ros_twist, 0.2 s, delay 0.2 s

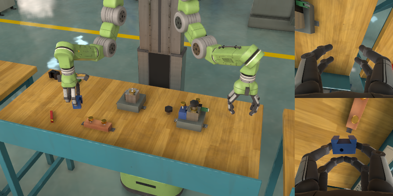R 483 -259 128, 0 -1 -100, 94 33 0, 49, tips 19 -32 146, 18 33 147, -18 5 139, -18 -6 139. L 382 503 172, 0 0 -100, -18 98 0, 65, tips 19 45 147, 18 -36 147, -18 -36 147, -18 38 147. Base. Camera 1528 488 991, -77 -28 -57, -32 95 -2

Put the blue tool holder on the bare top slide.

right_twist: {linear: {x: -0.169, y: 0.175, z: 0.027}, angular: {x: 0.00, y: 0.00, z: -0.33}}
right_gripper: {position: 0.034}
right_thumb: {thumb_x: -0.002, thumb_y: -0.005, thumb_z: 0.003}
right_index: {index_x: 0.000, index_y: 0.006, index_z: 0.003}
right_middle: {middle_x: 0.000, middle_y: 0.005, middle_z: 0.003}
right_ring: {ring_x: 0.000, ring_y: -0.006, ring_z: 0.004}
left_twist: {linear: {x: 0.000, y: 0.000, z: 0.000}, angular: {x: 0.00, y: 0.00, z: 0.00}}
left_gripper: {position: 0.052}
left_thumb: {thumb_x: 0.000, thumb_y: 0.006, thumb_z: -0.002}
left_index: {index_x: 0.000, index_y: 0.025, index_z: -0.007}
left_middle: {middle_x: 0.000, middle_y: 0.025, middle_z: -0.007}
left_ring: {ring_x: 0.000, ring_y: -0.032, ring_z: -0.007}
cmd_vel: {linear: {x: 0.000, y: 0.000}, angular: {z: 0.00}}
